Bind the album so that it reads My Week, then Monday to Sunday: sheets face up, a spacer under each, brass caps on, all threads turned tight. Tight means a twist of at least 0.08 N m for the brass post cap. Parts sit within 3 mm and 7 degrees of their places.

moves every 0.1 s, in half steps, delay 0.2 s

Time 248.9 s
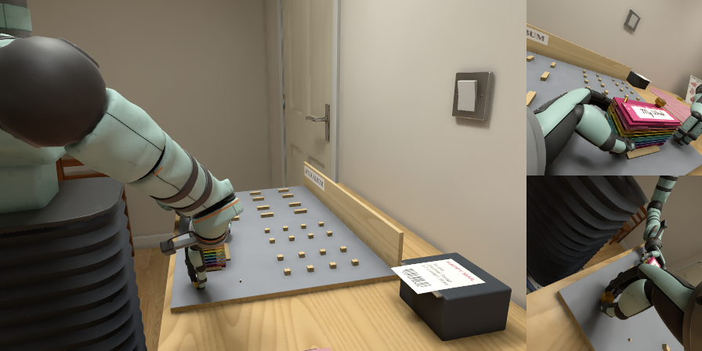C516 R467590398500600500457500590015t513523605i521552606m505551606e454501328 L465587445517534408402500482057t513496604i518426605m503426605e386558534

Rt501510497i499495498
Rt501509498m500497499
R498494501
R498490501
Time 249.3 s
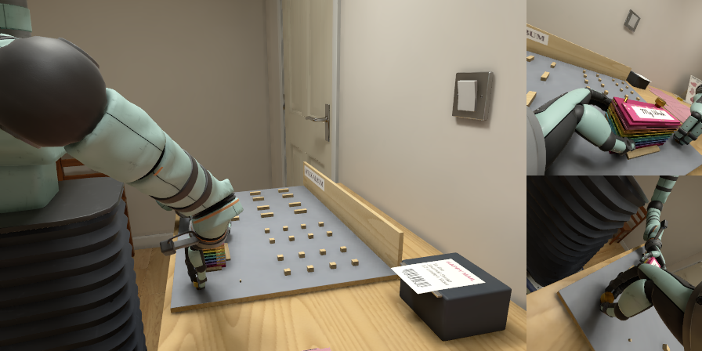C516 R467590398500600500457500590014t513524604i520552605m506551605e454501328 L465587445517534408402500482057t513496604i518426605m503426605e386558534

R498484501
R498478501
R498460499
R499438502500498500500
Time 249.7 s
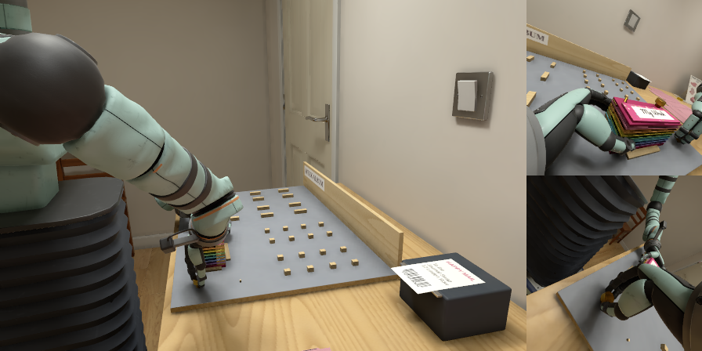C516 R467588398500600500457500590014t513524604i520552605m506550605e454499327 L465587445517534408402500482057t513496604i518426605m503426605e386558534

R499418510500496500500e497450497
R498410520500488500500t501509498i499494499
R500430529500466500500t501510497i499494498m499496498
R500452537500446500500t501511497i499493498
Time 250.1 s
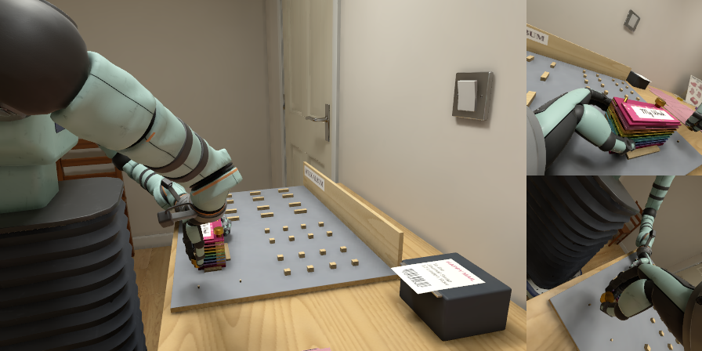C516 R467571400501600500453500588014t513524604i520552606m506550605e453489326 L465587445517534408402500482058t513496604i518426605m503426605e386558534

R502468544499436502500m500495498
R503478547499434502500m500496498
R502486551500436500500
R500492552501436498500
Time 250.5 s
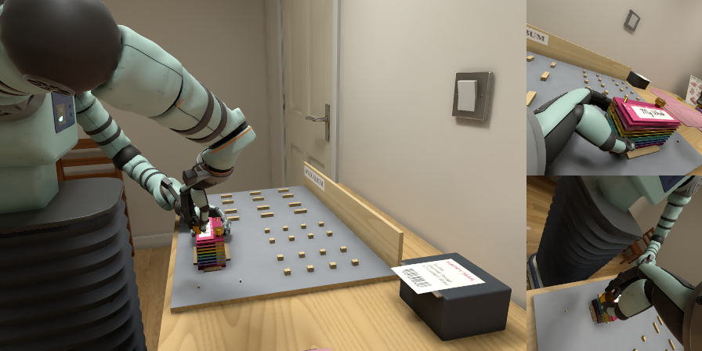C516 R468564408500600500422500563014t513524604i521551606m505550605e463491337 L465587445517534408402500482058t513496604i518426605m503426605e386558534

R500496552501436498500e549508589
R502500552498436499500e543508596
R502500552498436499500e536512598
R502500552501436498500e527508593
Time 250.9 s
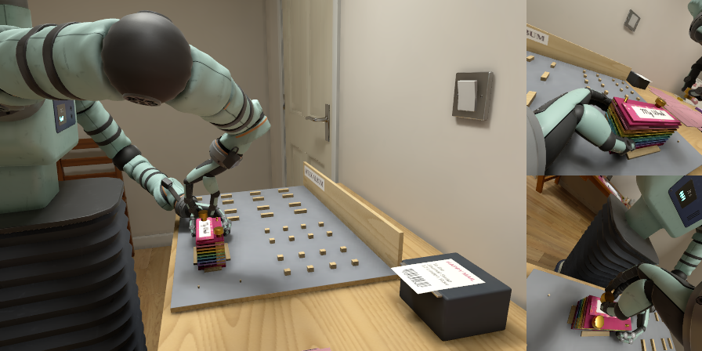C516 R468563419500600501402500518014t513524604i521551606m505550605e474494356 L465587445517534408402500482057t513496604i518426605m503426605e386558533

R502500551501436498500
R502500551500436500500
R500502550500436500500
R500504550501436498500
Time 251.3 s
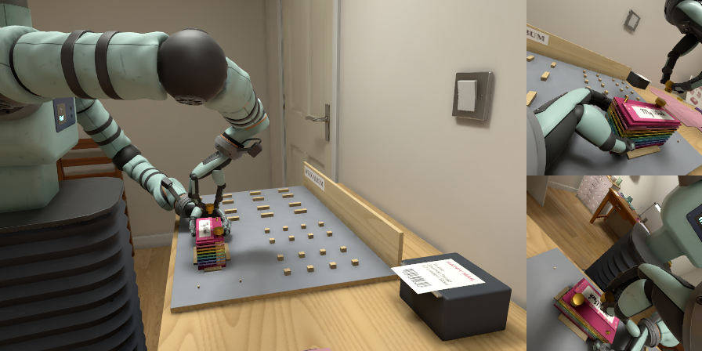C516 R469564431500600500405500468014t513524604i521551606m505550605e478496377 L465587445517534408402500482058t513496604i518426605m503426605e386558534

R499514546501444498500
R500520537501456498500
R500512521501476498500
hold
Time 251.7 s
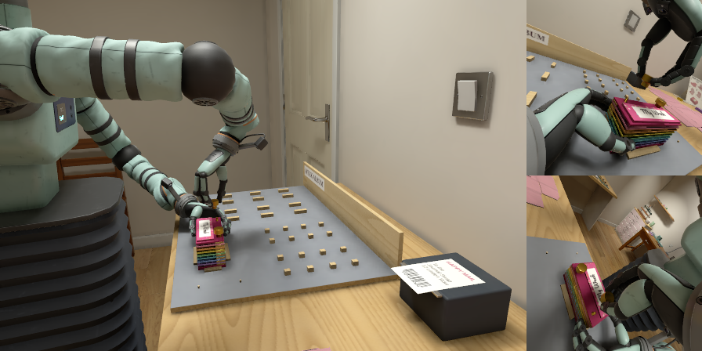C516 R470567442499600500429500430014t513524604i521551606m505550605e478499395 L465587445517534408402500482057t513496604i518426605m503426605e386558534

hold
hold
hold
hold
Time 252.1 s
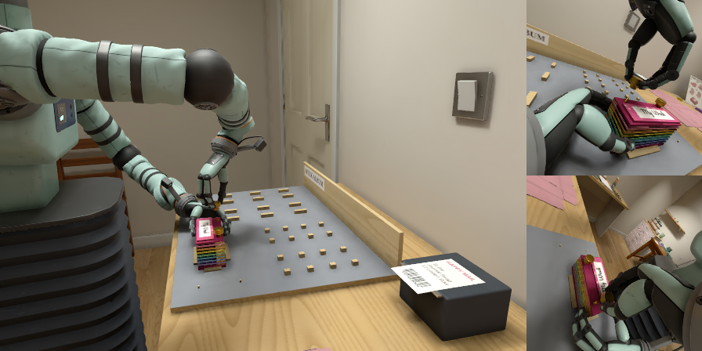C516 R470568443500600500434500425014t513524604i521551606m505550605e477499396 L465587445517534408402500482057t513496604i518426605m503426605e386558534

hold
R499498498
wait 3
R498510499t501515496i498491497m500494498
R498520499t502516495
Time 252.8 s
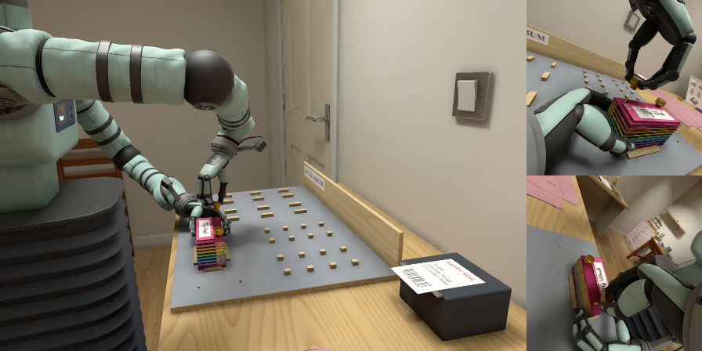C516 R470568443500600500434500425014t513524604i521551606m505550605e477499396 L465587445517534408402500482057t513496604i518426605m503426605e386558534

R498518499i498490497
R498514499m500493497
R498508499
R499506498
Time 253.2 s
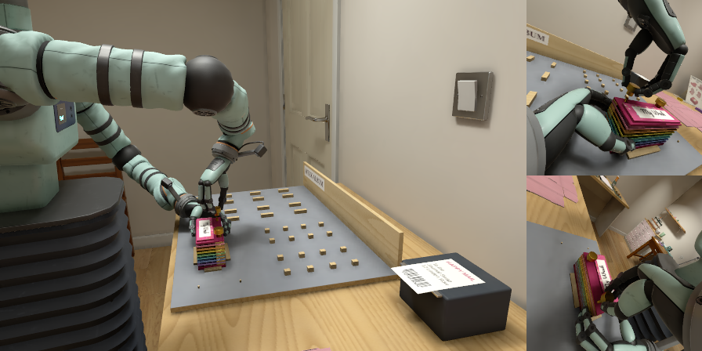C516 R470572443500600500434500425013t513525604i520551606m505550605e477503396 L465587445517534408402500482057t513496604i518426605m503426605e386558534

R499504498t502513496i498492497m499494498
R498502499t501511497i498493497m499496498
hold
R498500499500506500500
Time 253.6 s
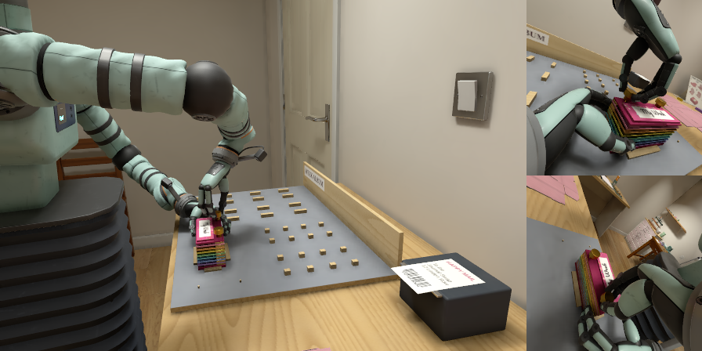C516 R470574443500600500434500425013t513525604i520551606m505550605e477504396 L465587445517534408402500482058t513496604i518426605m503426605e386558534

R498500499500542500500t502512497i499492498m500495498
R498498499500580500500t502513496
R499498498500598500500t502515496i499491497m500494498
R499498498502602501500t502516495i498490497e504504428
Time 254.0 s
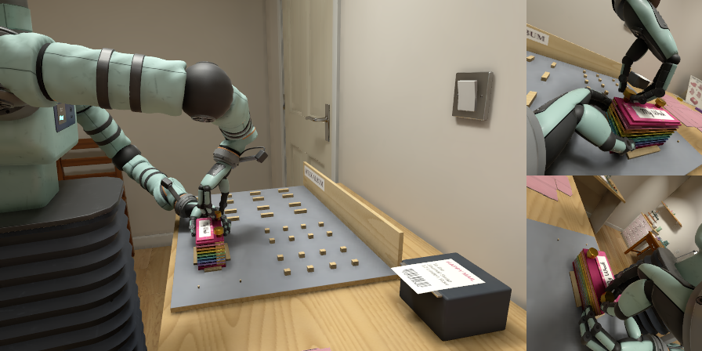C516 R470574443500600500414500449013t513525604i520551606m505550605e477505392 L465587445517534408402500482058t513496604i518426605m503426605e386558534

R497498497502602501500
R496498499500602500500i498491497
R498500499500602500500
R498498499502602501500e487492421
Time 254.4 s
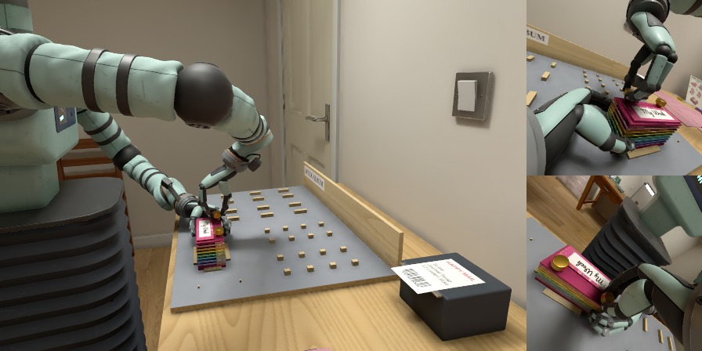C516 R470574443501600500401501515013t512524604i520550606m505550605e477505375 L465587445517534408402499482058t513496604i518426605m503426605e386558534

R497498497502600501500
R497500497502598501500
R498500499500590500500t505517495m499493497
R498498499500578500500
